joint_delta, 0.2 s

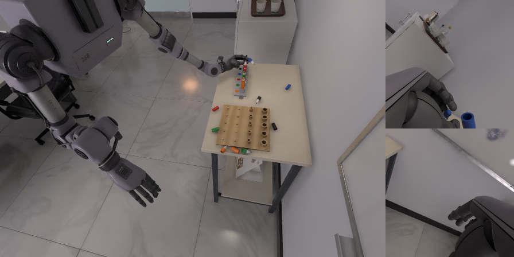R joints -11 4 136 2 -88 3, 380 -280 208, 0 0 -100, 100 0 0, 96, tips 15 -12 123, 26 105 124, 5 106 125, -16 106 122, -40 102 103. L joints -3 34 42 -104 -42 -112, 433 670 110, 96 26 -5, 26 -96 3, 12, tips 15 -36 123, 22 -63 124, 5 -62 124, -12 -42 57, -28 -40 52. Torso joints 519. Base. Camera 726 -431 849, -36 52 -77, 88 46 -10

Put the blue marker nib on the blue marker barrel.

L500500501500500500520t500510501i501492501m500490501r500501506l501503506 B500500500
